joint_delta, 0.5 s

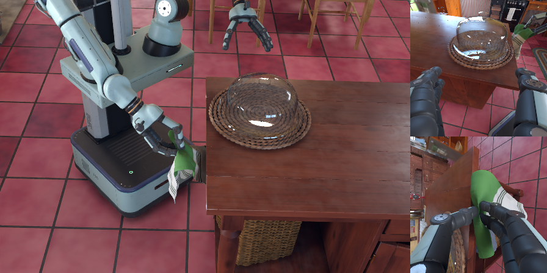R joints 19 20 7 113 68 16 48, 702 -284 922, 70 34 -63, -44 -48 -76, 0, tips 0 -12 175, 15 10 177, -15 9 178. L joints 16 -11 -7 143 67 35 -40, 489 258 990, 71 -46 -53, -48 -87 11, 152, tips 0 92 177, 15 -91 178, -15 -91 178. Torso joints 382. Camera 1575 -1018 2022, -52 52 -68, 67 74 4

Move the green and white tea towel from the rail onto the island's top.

R468513485486480483540500t500505498i500497499m500495498
